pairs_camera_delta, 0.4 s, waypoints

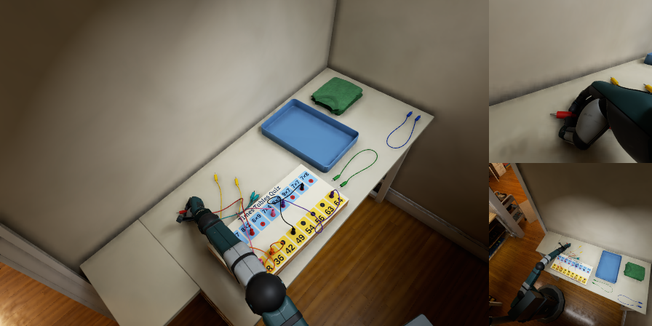R -237 198 1263, -58 43 69, 11 -80 59, 3, tips 18 33 106, 18 59 108, 7 43 74. Base. Camera 1098, -8 -61 -79

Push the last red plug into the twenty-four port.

position x=+0 y=+0 z=+0 rotation rx=-0.2 ry=+0.2 rz=-0.3 grip=-3 thumb thumb_x=+1 thumb_y=+19 thumb_z=-10 index index_x=+3 index_y=-17 index_z=-10 middle middle_x=+0 middle_y=+0 middle_z=-5 | base forward=+0 left=+0 turn_left=+0.0
